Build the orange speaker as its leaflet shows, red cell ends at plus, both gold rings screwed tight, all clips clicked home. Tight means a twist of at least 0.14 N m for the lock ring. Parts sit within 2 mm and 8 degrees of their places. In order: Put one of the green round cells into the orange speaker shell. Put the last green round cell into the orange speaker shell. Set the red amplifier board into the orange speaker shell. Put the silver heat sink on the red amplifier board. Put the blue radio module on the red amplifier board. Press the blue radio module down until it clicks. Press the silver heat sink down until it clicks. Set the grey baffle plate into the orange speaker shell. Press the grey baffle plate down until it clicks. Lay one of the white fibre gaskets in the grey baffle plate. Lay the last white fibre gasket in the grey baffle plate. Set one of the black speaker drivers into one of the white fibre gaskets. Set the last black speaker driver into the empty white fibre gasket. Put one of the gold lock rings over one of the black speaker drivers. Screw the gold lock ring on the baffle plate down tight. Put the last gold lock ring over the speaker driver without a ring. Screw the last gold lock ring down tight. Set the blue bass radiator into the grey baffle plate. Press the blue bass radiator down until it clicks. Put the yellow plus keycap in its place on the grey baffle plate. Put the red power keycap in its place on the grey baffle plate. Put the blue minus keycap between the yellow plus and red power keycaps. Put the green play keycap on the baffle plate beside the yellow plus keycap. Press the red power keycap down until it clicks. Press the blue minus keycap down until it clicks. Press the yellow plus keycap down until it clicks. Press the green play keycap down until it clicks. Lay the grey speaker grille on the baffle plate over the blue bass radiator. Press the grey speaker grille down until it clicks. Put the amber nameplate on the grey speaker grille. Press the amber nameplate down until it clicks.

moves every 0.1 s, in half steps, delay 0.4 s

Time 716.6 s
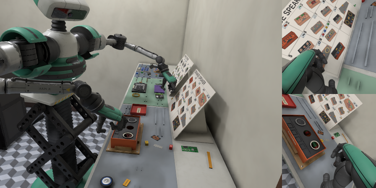C521 R485602412500600501592499540030t516516607i516578607m506543574r490540566l479539559e390537363 L557612551500600501432499574030t516484607i516422608m507456574r490460566l478461559e469540603

B504559544
B504562546
B504563547
B503564546
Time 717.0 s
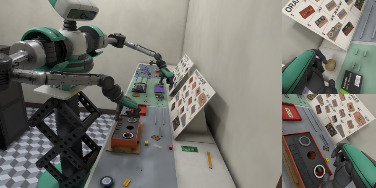C521 R499602439500600501588499548030t516516607i516578607m506543574r490540566l479539559e409537380 L558612583500600501426499567030t516484607i516422608m507456574r490460566l478461559e464540626

B503563546
B503561545
B504557543
B504553539
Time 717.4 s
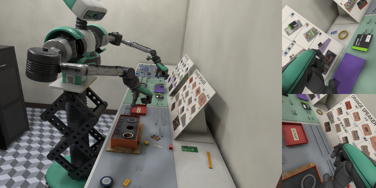C521 R514602476500600501580500559030t516516607i516578607m506543574r490540566l479539559e432537406 L553612627500600501418499557030t516484607i516422608m507456574r490460566l478461559e455540657

B503548535
B503543531
B503536527
B502529521
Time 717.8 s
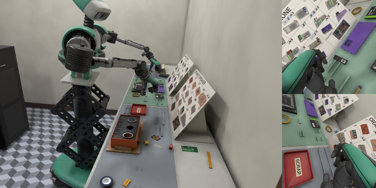C521 R523602516500600501572500569030t516516607i516578607m506543574r490540566l479539559e452537435 L542612670500600501411500545030t516484607i516422608m507456574r490460566l478461559e441540687

B501520515
B501512509
hold
hold
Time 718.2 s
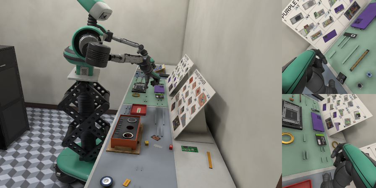C521 R527602544500600500565500576030t516516607i516578607m506543574r490540566l479539559e463537457 L531612700500600501407500537030t516484607i516422608m507456574r490460566l478461559e429540707

hold
hold
hold
L510512532
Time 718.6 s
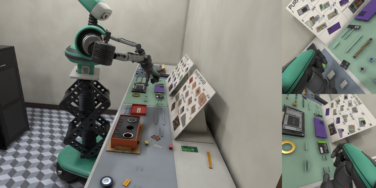C521 R527602553500600500563500578030t516516607i516578607m506543574r490540566l479539559e466537464 L527612709500600501406500534030t516484607i516422608m507456574r490460566l478461559e424540713

L522522558
L527526568
L526524565
L520520557
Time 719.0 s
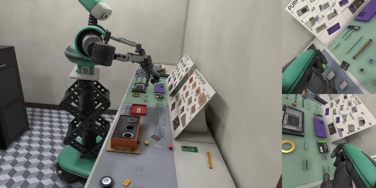C521 R527602553500600501563499578030t516516607i516578607m506543574r490540566l479539559e466537464 L527612709500600501406499534030t516484607i516422608m507456574r490460566l478461559e424540713

L515516544
L508508525
hold
hold
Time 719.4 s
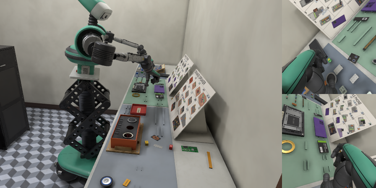C521 R527602553500600501563500578030t516516607i516578607m506543574r490540566l479539559e466537464 L531617720499600501406499534030t516484607i516422608m507456574r490460566l478461559e433543712

hold
hold
hold
L500526500
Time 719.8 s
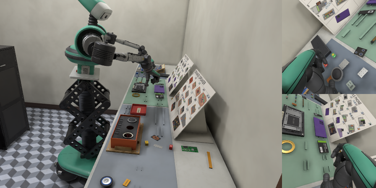C521 R527602553500600501563500578030t516516607i516578607m506543574r490540566l479539559e466537464 L534620727499600501406499534030t516484607i516422608m507456574r490460566l478461559e438545710

L501550498
L501554498498502499500
L500540500
L498524501
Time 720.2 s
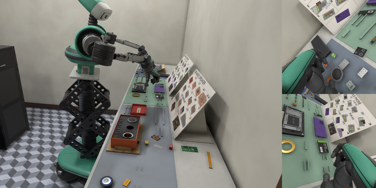C521 R527602553500600501563499578030t516516607i516578607m506543574r490540566l479539559e466537464 L534620727500600501406499534030t516484607i516422608m507456574r490460566l478461559e437545710

hold
hold
L500498500
hold
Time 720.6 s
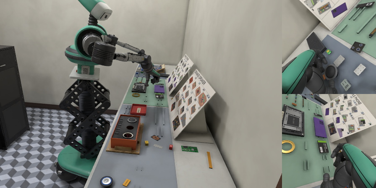C521 R527602553500600501563500578030t516516607i516578607m506543574r490540566l479539559e466537464 L534630727500600500406500535030t516484607i516422608m507456574r490460566l478461559e440550708

hold
Lt500496499i500504500
hold
Lt500496499i500505500
Lt501496500i501505500
Lt500498500i500503500
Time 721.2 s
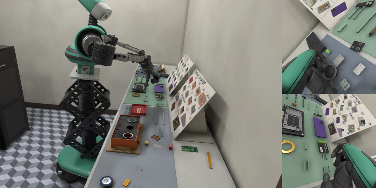C521 R527602553500600501563500578030t516516607i516578607m506543574r490540566l479539559e466537464 L534630727500600500406500535030t516484607i516422608m507456574r490460566l478461559e441551708

Lt500499500i501503499
Lt500496499i501505498m500500497r500499498l501500498
Lt500494498i501507497r500500497
L500496500m500500497l501500497
L500490500t500493498m500500497r500500497
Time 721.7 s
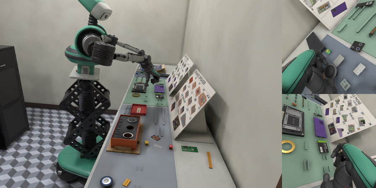C521 R527602553500600501563499578030t516516607i516578607m506543574r490540566l479539559e466537464 L534630727500600500406500535025t517481607i516426608m507456574r490460566l478461559e441550708

L500474500m500500497r500500497l500500498
L499452498m500500497l500500498
L491442473m500500497r499500497l500500498e467462516
L477450434500504500500
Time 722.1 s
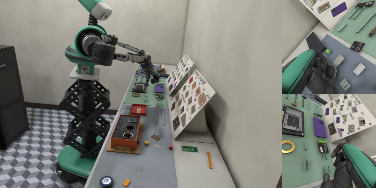C521 R527602553500600501563500578030t516516607i516578607m506543574r490540566l479539559e466537464 L534630727500600500406500535025t517481607i516427608m507456571r491460563l479461557e441550708

L466462404500506500500m500500497r500499497l500499498
L463470392499508502500
L464474389499508502500m500500497r500499498l500499498
L466474389500508500500
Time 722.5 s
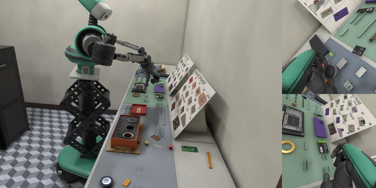C521 R527602553500600501563500578030t516516607i516578607m506543574r490540566l479539559e466537464 L533622725500600500406500535025t517481607i516427608m507456568r491460560l479461555e437546710

L464474389500508500500
L464474389498508501500m500499499r500499499l500499499
L464474391498508501500
L464474391500508500500
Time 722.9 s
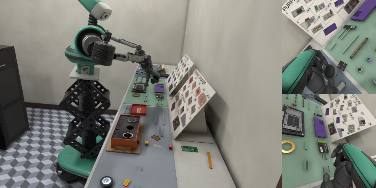C521 R527602553500600501563500578030t516516607i516578607m506543574r490540566l479539559e466537464 L527616707500600501408500539025t517481607i516427608m507456565r490459558l479460553e425541713

L465474393500508500500r499498499
L468476398498506501500
L470480411498506501500
L476484427
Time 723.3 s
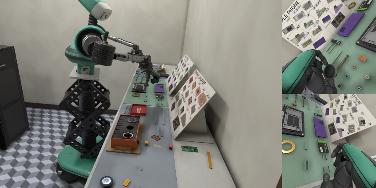C521 R527602553500600501563500578030t516516607i516578607m506543574r490540566l479539559e466537464 L519610684500600501410500544025t517481607i516427608m507455563r490459556l478459551e418539714

L485488450500504500500
L492494477
L497498495
hold
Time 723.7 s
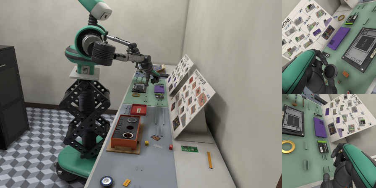C521 R527602553500600501563500578030t516516607i516578607m506543574r490540566l479539559e466537464 L511604660501600500413500549025t517481607i516427608m507455563r490457555l478458551e418539714

hold
hold
hold
Rt500498504i499503506
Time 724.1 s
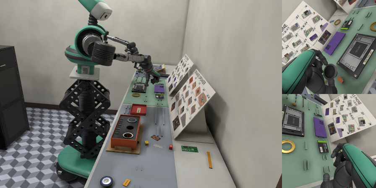C521 R527602553500600501563499578030t516516607i516578607m506543574r490540566l479539559e466537464 L509603653501600501413500550025t517481607i516427608m507455563r490457555l478458551e419539714

Rt503491512i499511514
Rt500482516i499521516
Rt497476512i500522509
Rt499482505
Rt499489500i501506500
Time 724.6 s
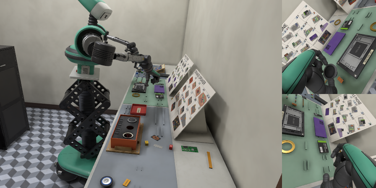C521 R527602553500600501563499578032t516515609i515581611m506543574r490540566l479539559e466537464 L509603653501600500413500550025t517481607i516427608m507455563r490457555l478458551e419539714

Rt500496499
hold
R506502502500502500500t499506501i500497501
R537514516500516500500t500512501i500493501
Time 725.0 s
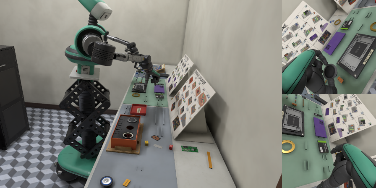C521 R527602553500600501563499578068t516491624i515605624m506543574r490540566l479539559e466537464 L509603653501600500413500550025t517481607i516427608m507455563r490457555l478458551e419539714

R574526533500530500500t500515501i500489501
R600536544501540498500t500512500i500489500
R610538546501546498500t500505500i500494499
R611540549501548498500t500506500i500499500e592514581
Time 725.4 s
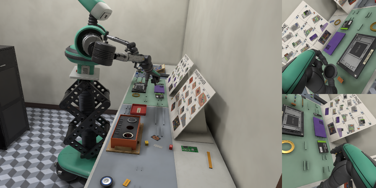C521 R528603553500600501564500577067t515491624i515603625m506543574r490540566l479539559e467537464 L509603653501600500413500550025t517481607i516427608m507455563r490457555l478458551e419539714

R611538549501546498500t501520499i501484500m500500498r500500498l500501498
R606536545499544496500t500503500i500498500m500501500r500500501l501500500
R594532542501540496500t500510499i500488499m500500498r500500499l501500499
R578526534501534496500t499489500i499507499m500500501r500500501l500500501
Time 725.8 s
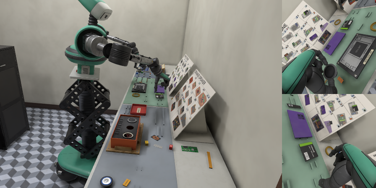C521 R549610562499600501584500555047t515505624i515590626m506543574r490540566l479539559e484539475 L509603653501600500413500550025t517481607i516427608m507455563r490457555l478458551e419539714

R560520525499526498500
R534512513499514498500l500500501
hold
hold
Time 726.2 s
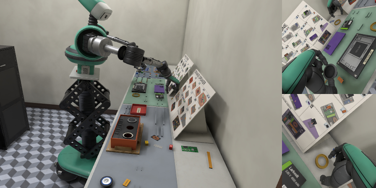C521 R570618571500600501596500528032t516515624i515581626m506544573r490540565l479539559e499544493 L509603653501600500413500550025t517481607i516427608m507455563r490457555l478458551e419539714

hold
R501526498501502498500e502506507
R503552497
R502556499
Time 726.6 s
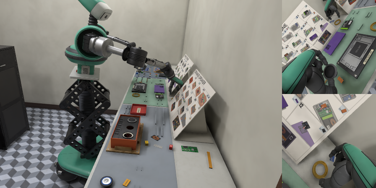C521 R576620574501600501598499519045t515506624i515588625m506544574r490540566l479539560e503546502 L509603653501600500413500550025t517481607i516427608m507455563r490457555l478458551e419539714

R502542501
R501524498
hold
hold
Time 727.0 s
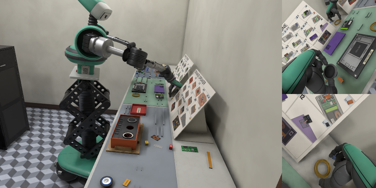C521 R576625573502600501598498518045t515505624i515588625m506544574r490540566l479539560e503548503 L509603653501600500413500550025t517481607i516427608m507455563r490457555l478458551e419539714

hold
R500502500t500504500i500496500
Rt500506500i500494500
Ri500494500
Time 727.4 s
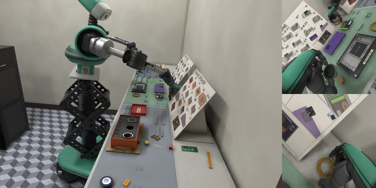C521 R576631573502600501598498518045t515506624i515588625m506544574r490540566l479539560e504551504 L509603653501600500413500550025t517481607i516427608m507455563r490457555l478458551e419539714

Ri500495500
Rt500505500i500495500
Rt500505500i500495500
Ri500495500
Rt500504500i500497500
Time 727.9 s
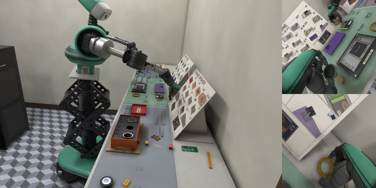C521 R576631573501600501598498518041t515508624i515583625m506544574r490540566l479539560e504551504 L509603653501600500413500550025t517481607i516427608m507455563r490457555l478458551e419539714

Rt501508500i501493500m500500498r500500498l500500498
Rt501513500i502489499m500500497r500500497l501500497
R500500500i501490499m500500497
R500494500t501515499i501489498m500500497r500500497l501501497
R500484500m500500497r500500497
R500460500m500500497l500500498
R493440496500498500500m500500497r500500497l500500498
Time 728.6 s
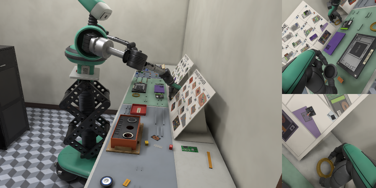C521 R576631573501600501598498518037t515509624i515578625m506544573r490540565l479539559e504551504 L509603653501600500413500550025t517481607i516427608m507455563r490457555l478458551e419539714

R460434481500484500500e480460445
R425442465500468500500i501487499m500500497r500501497l500501498e459458414
R401452454499458502500e442464401
R393458450499456502500m500500497l500501498e431472404
